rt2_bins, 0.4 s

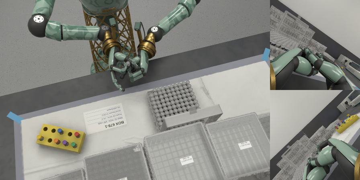R 527 10 83, 69 72 8, 72 -69 0, 31, tips 15 29 105, 18 34 57, 3 111 99. L 521 -30 54, 22 -96 -16, -97 -20 -12, 0, tips 7 -39 101, 19 -36 57, 5 -38 55. Camera 891 -72 705, -43 10 -90, 26 97 -2

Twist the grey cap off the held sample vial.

0 128 128 128 128 128 128 208 128 128 128 128 128 128 128 128 128 128 128 128 127 129 129 255 137 130 130 125 127 127 126 130 128
